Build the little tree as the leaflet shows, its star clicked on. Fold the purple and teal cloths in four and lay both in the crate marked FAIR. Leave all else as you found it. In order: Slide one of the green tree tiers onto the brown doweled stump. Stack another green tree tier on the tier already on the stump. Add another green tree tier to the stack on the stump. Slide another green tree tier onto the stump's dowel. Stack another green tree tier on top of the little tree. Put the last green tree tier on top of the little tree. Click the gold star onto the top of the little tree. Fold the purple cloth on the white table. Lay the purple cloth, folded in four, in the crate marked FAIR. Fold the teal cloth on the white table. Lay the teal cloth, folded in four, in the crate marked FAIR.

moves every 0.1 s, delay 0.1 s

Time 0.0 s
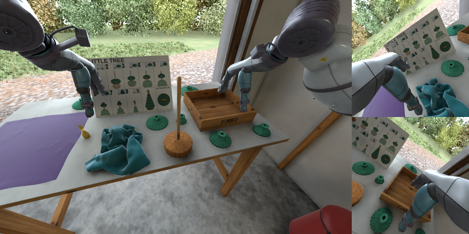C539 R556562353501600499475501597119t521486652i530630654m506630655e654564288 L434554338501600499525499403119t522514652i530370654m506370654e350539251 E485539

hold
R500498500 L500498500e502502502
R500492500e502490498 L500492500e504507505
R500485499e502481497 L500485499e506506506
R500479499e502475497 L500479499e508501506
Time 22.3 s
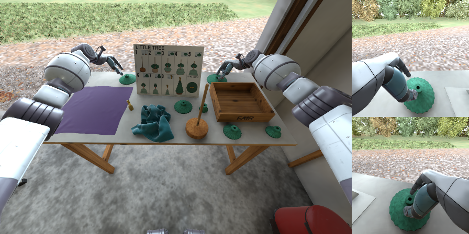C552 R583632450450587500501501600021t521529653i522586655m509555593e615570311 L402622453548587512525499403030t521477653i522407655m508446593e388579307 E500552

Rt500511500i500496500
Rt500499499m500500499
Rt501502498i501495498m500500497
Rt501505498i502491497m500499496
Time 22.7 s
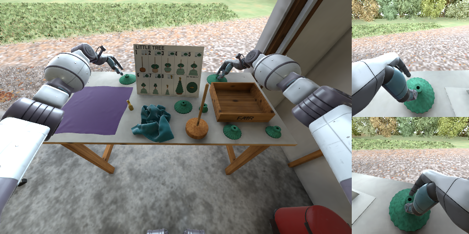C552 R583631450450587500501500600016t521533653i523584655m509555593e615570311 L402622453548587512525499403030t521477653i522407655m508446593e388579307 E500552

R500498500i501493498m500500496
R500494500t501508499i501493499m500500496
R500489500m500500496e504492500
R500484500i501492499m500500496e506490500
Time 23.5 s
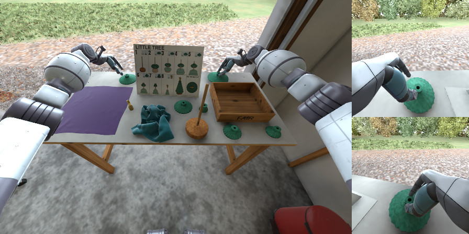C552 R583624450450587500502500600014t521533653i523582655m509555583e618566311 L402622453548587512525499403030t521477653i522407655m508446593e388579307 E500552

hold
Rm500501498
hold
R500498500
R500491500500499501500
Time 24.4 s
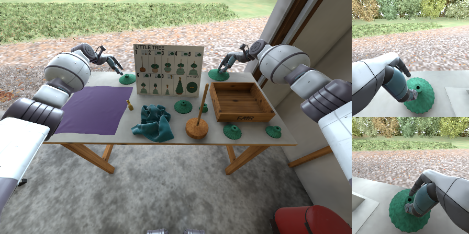C552 R583615449450587498498501600015t521534653i523582655m509556579e620563311 L402622453548587512525499403030t521477653i522407655m508446593e388579307 E500552

R496461482500494500500e521483489
R495461474500494500500e527484483
R494463467500494500500e531487478
R492465460500493501500e533488475
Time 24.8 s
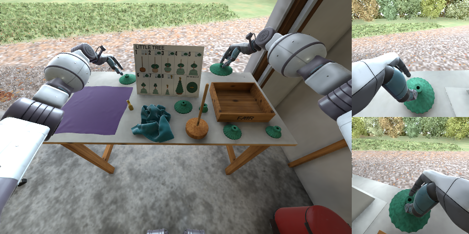C552 R581602441451587496491500600015t521534653i523582655m509556579e630557304 L402623453548587512525499403030t521477653i522407655m508446593e388579307 E500552

R490470454500493501500
R489472451499493501500
R489473450499493500500
R489473449499493500500e528489470
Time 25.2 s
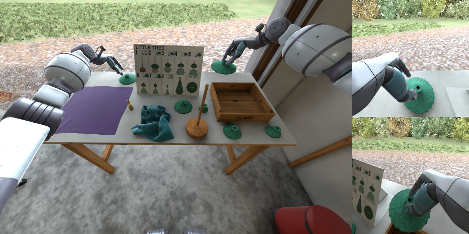C552 R577590423451587492483500599015t521534653i523582655m509556579e643553292 L402623453548587512525499403030t521477653i522407655m508446593e388579307 E500552

R489473449499493501500e526488470
R489473449499493501500e523489472
R489473449499492501500e520492473
R489474449499492500500e519491473
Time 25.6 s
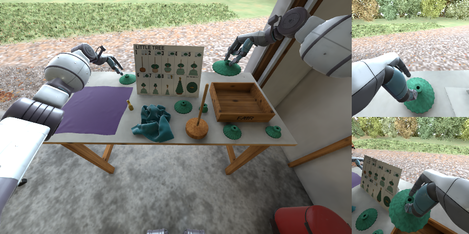C552 R572580403452587487474500597015t521534653i523582655m509556579e653549280 L402622453548587512525499403030t521477653i522407655m508446593e388579307 E500552

R489473450499493501500e518489473
R489473450499493501500t503509499
R489473449499493500500
R489473449499493500500
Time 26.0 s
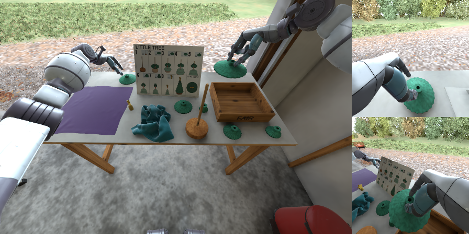C552 R568568380454587482465500593015t522533653i523582655m509556579e660545270 L402622453548587512525499403030t521477653i522407655m508446593e388579307 E500552

R489474450499493500500
R489475451499493501500e512490476
R489476454499493501500
R491479460499494500500
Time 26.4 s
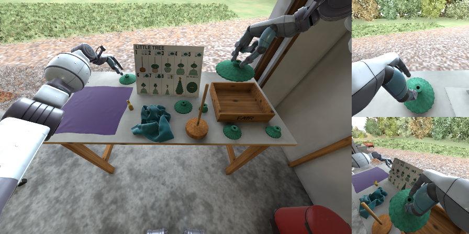C552 R563557360455587478457500590015t522533654i523582655m509556579e665540260 L402622453548587512525499403030t521477653i522407655m508446593e388579307 E500552

R492481467499495500500
R494486474499496501500
R496490480499497501500
R498494489
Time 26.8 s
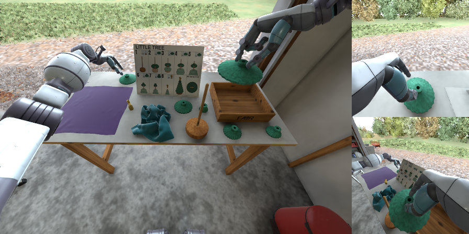C552 R561551349456586476452500588015t522533654i523582655m509556579e667539255 L402622453548587512525499403030t521477653i522407655m508446593e388579307 E500552

R499497496500499500500
hold
hold
hold
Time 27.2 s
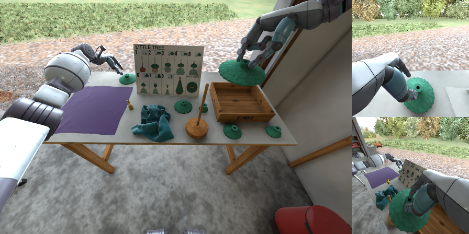C552 R560551348456587476451500587015t522533654i523582655m509556579e667539255 L402622453548587512525499403030t521477653i522407655m508446593e388579307 E500552

R493500498
R485500496t500509498
R475501493
R469501492e494497514
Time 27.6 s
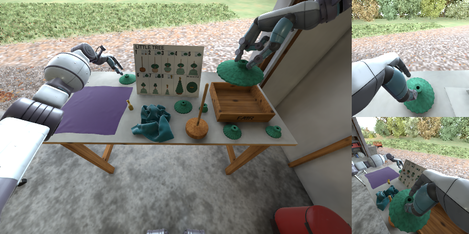C552 R555551346456587476451500587015t521534653i523582655m509556579e666539257 L402622453548587512525499403030t521477653i522407655m508446593e388579307 E500552

R465501491
R464500490
R465501490
R466501490
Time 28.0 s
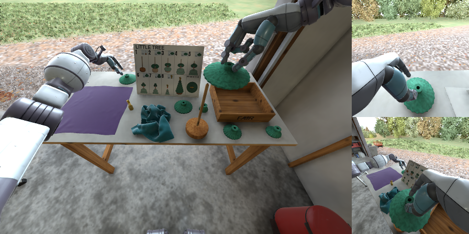C552 R543551343456587475451500587015t521534653i523582655m509556579e663539264 L402622453548587512525499403030t521477653i522407655m508446593e388579307 E500552

R472502492
R479502494
R489502497
R495503498t503509498
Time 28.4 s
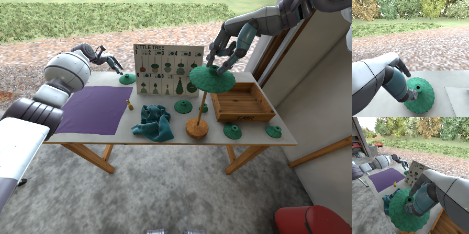C552 R532552340456587476451500587015t521534653i523582655m509556579e661539269 L402622453548587512525499403030t521477653i522407655m508446593e388579307 E500552

R499506500
R500508500e502501497
R500510500e501499497
R500510500
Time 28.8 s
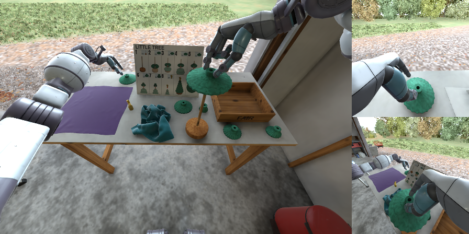C552 R532555340456587476451500587015t522534653i523582655m509556579e661540269 L402622453548587512525499403030t521477653i522407655m508446593e388579307 E500552

R500509500
R500507500
R500503500
hold
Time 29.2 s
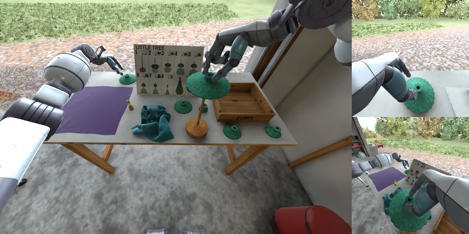C552 R531559340456587476451500587015t522534653i523582655m509556579e661541268 L402623453548587512525499403030t521477653i522407655m508446593e388579307 E500552

hold
hold
R500504500
R500509500
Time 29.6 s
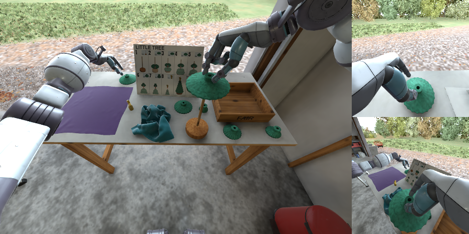C552 R532559340456587476451500587015t522534653i523582655m509556579e661541268 L402623453548587512525499403030t521477653i522407655m508446593e388579307 E500552

R500520500
R501529500
R500542501
R500549501
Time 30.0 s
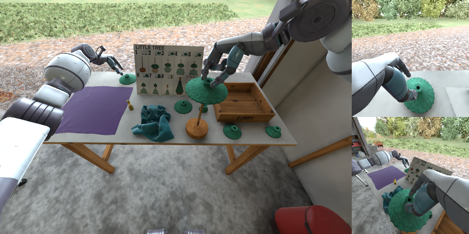C552 R532568340456587476451500587015t522534653i523582655m509556579e662545267 L402623453548587512525499403030t521477653i522407655m508446593e388579307 E500552

R500555501e502515493
R501556501t500509498e502514493
R500556501e501515495
R500557500e499517497
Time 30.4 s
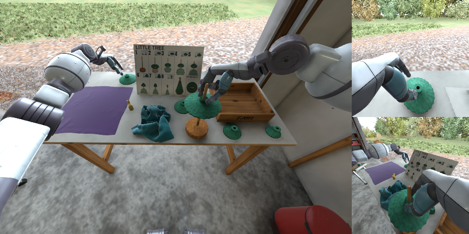C552 R532593340456587475451500587014t522534653i523581655m509556578e662551264 L402623453548587512525499403030t521477653i522407655m508446593e388579307 E500552

R499555501e499516498
R500553501
R500546500500501500500
R500537500
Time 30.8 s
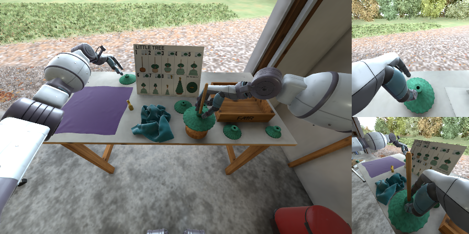C552 R532612340456587475451500587014t522534653i523581655m509556578e661558264 L402622453548587512525499403030t521477653i522407655m508446593e388579307 E500552

R499523501
R500513501t501507498i501494498
R500505500500500500500t500502500i500498500
Rt500499500i500501500
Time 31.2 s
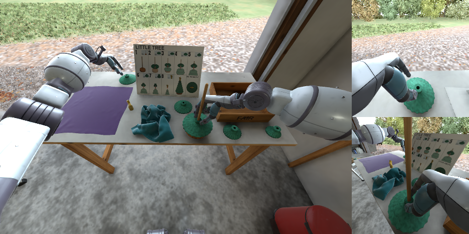C552 R532621340456586475451500587015t521533653i523581655m509556578e661561264 L402622453548587512525499403030t521477653i522407655m508446593e388579307 E500552

hold
Rt500499500i500501500
hold
Rt500497500i499503500
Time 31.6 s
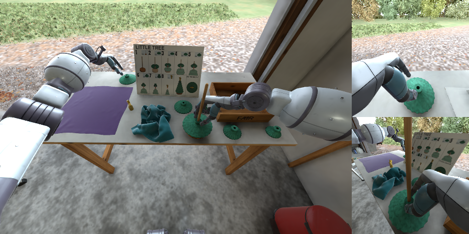C552 R532621340456586475451500587017t521532653i523583655m509556578e661561264 L402622453548587512525499403030t521477653i522407655m508446593e388579307 E500552

Rt500494500i499506500m500499504
Rt500491500i499509500m500500507
Rt500494500i499507500m500500507
Rm500500508
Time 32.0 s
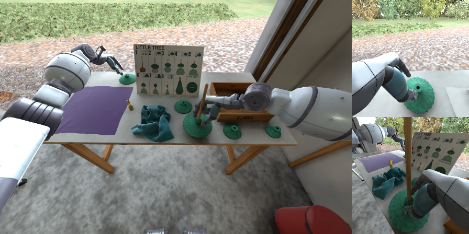C552 R532621340456586475451500587030t521523653i522592655m509555586e661561264 L402622453548587512525499403030t521477653i522407655m508446593e388579307 E500552

Ri500502500m500500507
Rm500499505
Rm500500502
Rm500500501
Rm500500501
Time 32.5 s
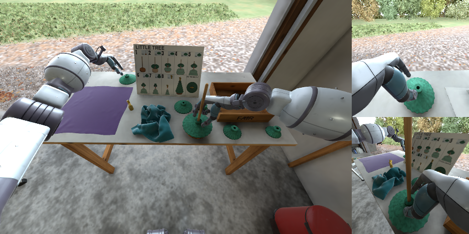C552 R532621340456586475451500587031t521523653i522593655m509554593e661561264 L402622453548587512525499403030t521477653i522407655m508446593e388579307 E500552

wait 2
L503503499
L506506498
L510511497
L511513497
L511513497
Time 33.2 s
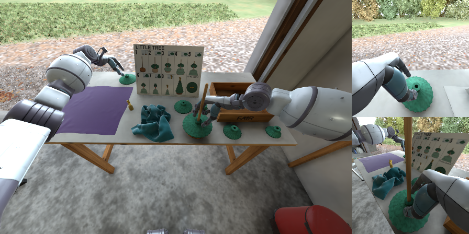C552 R532621340456586475451500587031t521523653i522593655m509554593e661561264 L404625453548587512525499403030t521477653i522407655m508446593e388582306 E500552

L509512499
L506511500
L505510501
L503507501
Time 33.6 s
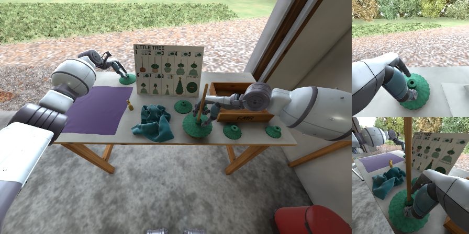C552 R532621340456586475451500587031t521523653i522593655m509554593e661561264 L408630452548587512525499403030t521477653i522407655m508446593e389584306 E500552

L502506500
L501503500
hold
hold
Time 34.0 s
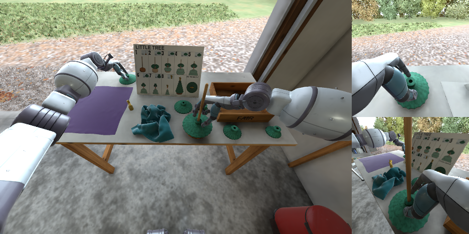C552 R532621340456586475451500587031t521523653i522593655m509554593e661561264 L409632452548587512525499403030t521477653i522407655m508446593e390585306 E500552

Lt500497500i500502500
Lt500494500i501505500
Lt500491500i501508500
Lt500490500i501510500
Lt500489500i501512500
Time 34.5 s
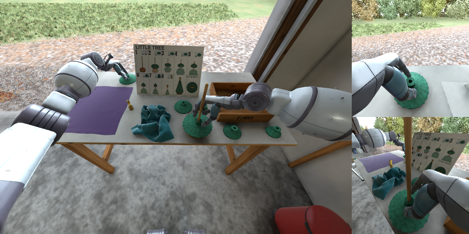C552 R532621340456586475451500587031t521523653i522593655m509554593e661561264 L409632452548587512525499403019t522469654i523414655m508446593e390585306 E500552

Lt500499499i500502499
R500500501 Lt500496498i501505498m500500498
Lt500493498i501508498m500501496
L500501500
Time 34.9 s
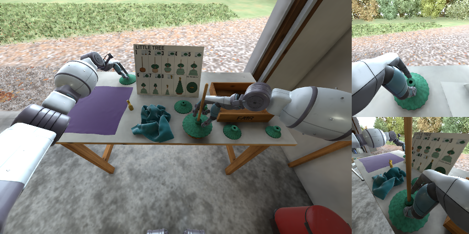C552 R532621340456586475451500587031t521523653i522593655m509554593e661561264 L409632452548587512525499403016t522467653i523417654m508446591e390585306 E500552

L500498500t500491498m500500496
L500494500m500500496
L500487501m500500496e495494498
L500482500t501496499i501505499m500500496e493492500
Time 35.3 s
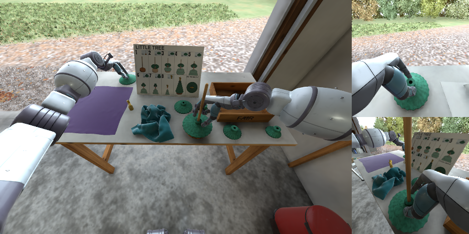C552 R532621340456586475451500587031t521523653i522593655m509554593e661561264 L409630452548587512525499403014t521466653i523417655m508446586e389584306 E500552

L499483500t501497500i500504499m500500497
L500489500t501496499i500505499m500499498
L500494500t501494499i500506499m500499498
Lt501493499m500499498
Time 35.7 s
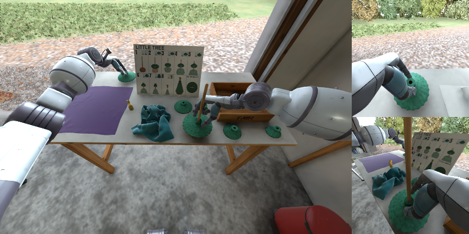C552 R532621340456586475451500587031t521523653i522593655m509554593e661561264 L409625452548587512525499403015t521467653i523417655m508445582e388582306 E500552

Lt501492498i501508498m500499497
Lt501491498i501509498
L500500500
R501498500 L500496500
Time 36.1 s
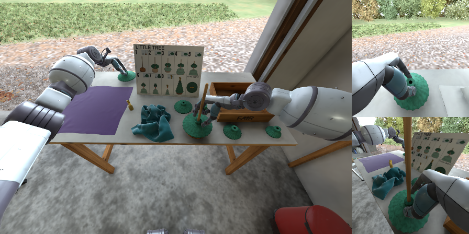C552 R532621340456586475451500587031t521523653i522593655m509554593e661561264 L409625452548587512525499403015t521466653i523417655m508444579e388582306 E500552

R503494502 L500488500500501500500m500500499
R506488504 L500478500
R510484505 L500470500500502500500
R516481507 L500462500500503500500
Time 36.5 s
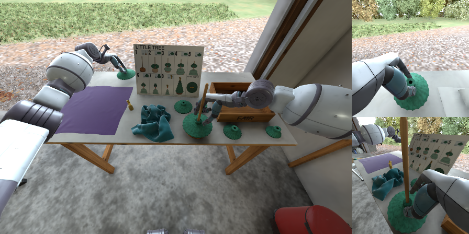C552 R534616341456586475451500587031t521523653i522593655m509554593e661559263 L409616452548587511523499403015t521466653i523417655m509445579e387579306 E500552

R521479510 L500454500500503500500
R527476512 L500448500500503500500
R531475512500501501500e509484485 L500445501500504500500e497472508
R537476510499502502500 L500443501500504500500e499470509
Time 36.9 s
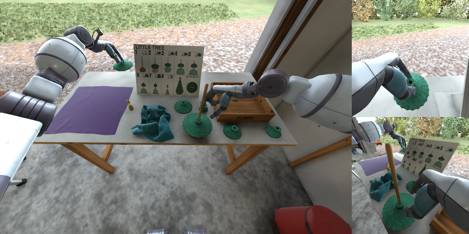C552 R546606346455586476452500588031t521523653i522593655m509554593e664554258 L409595453549587509518500402015t521466653i523417655m509445578e385571309 E500552

R541475509499502502500 L500442500500504500500e500469510
R544476506499502502500 L500443500500504499500e503469510
R546476504499503503500 L500443500500504500500
R546476502498504504500 L501443500500504500500
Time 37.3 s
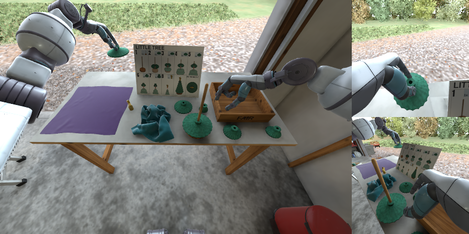C552 R561598349452584476455500589031t521523653i522593655m509554593e669548248 L409575453550586507513500401015t521466653i523417655m509445578e386559313 E500552

R547477500498504504500 L501445499500504500500
R547477500498504504500 L504449496500504500500
R547477500498504504500 L507456491500503500500t502491498
R545477500498504503500 L513466484499503500500
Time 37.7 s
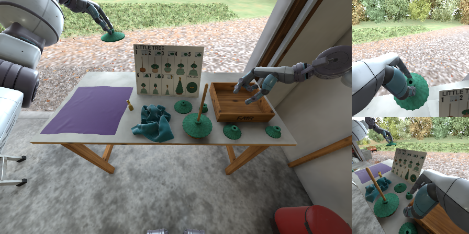C552 R579588349446581477461499592031t521523653i522593655m509554593e672543237 L410554451550587504508500400015t521466653i523417655m509445578e388548316 E500552

R543477500498504503500 L518474478499504500500
R539479500498503503500 L524483472500504500500e481509488
R534483500498503503500 L528491466500504500500
R527486499499502502500 L533499460500504500500
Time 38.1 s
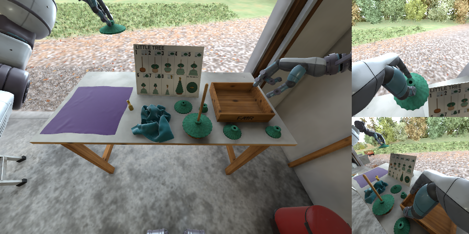C552 R595580349441578478465500594031t521523653i522593655m509554593e673540229 L419546440549587502504500400015t522466653i523417655m509445578e381551311 E500552

R521488500499502502500 L535500458500505499500
R514493500 L536503456499505499500
R507497500 L536503456499504499500
L538503456499504499500
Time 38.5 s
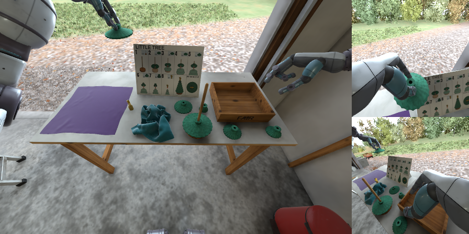C552 R602576349439576478467500594031t521523653i522593655m509554593e674538227 L435547420549587499498500400015t522466653i523417655m509445578e374559304 E500552

L537503457499505499500e487512485
L537503457499505499500
L536503456499505499500
L537504456499504499500
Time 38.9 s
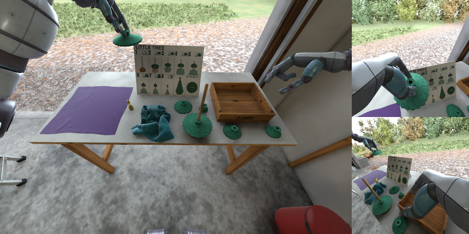C552 R602576349439576478467500594031t521523653i522593655m509554593e674539227 L450548403549587496492500400015t522466653i523417655m509445578e369564298 E500552

L537502456499504499500
L537503456499504499500
L537503456499505499500
L537503456499505500500
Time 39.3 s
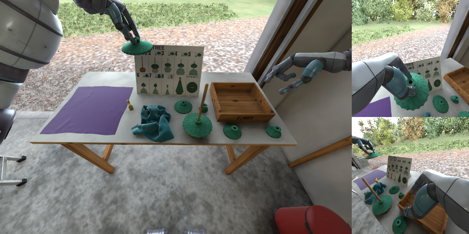C552 R602576349439576478467500594031t521523653i522593655m509554593e674539227 L464549385549587494487500401015t522466653i523417655m509445578e367568295 E500552

L537502457499505500500e499503498
L537502457499504500500
L536503457499504499500
L537503456499504499500
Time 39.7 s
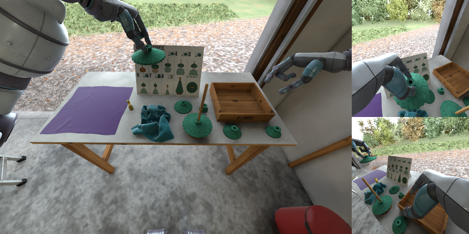C552 R602576349439576478467500594031t521523653i522593655m509554593e674539227 L477550370549587491483500402015t522466653i523417655m509445578e367570295 E500552

L537503456500505499500
L536502457500505500500
L534503459499504500500
L531502463499504500500
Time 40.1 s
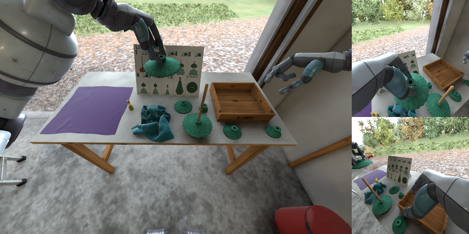C552 R602576349439576478467500594031t521523653i522593655m509554593e674539227 L493551350548587488477500403015t522466653i523417655m509445578e371572298 E500552

L526501469
L521501475500503500500
L516501480
L511501487
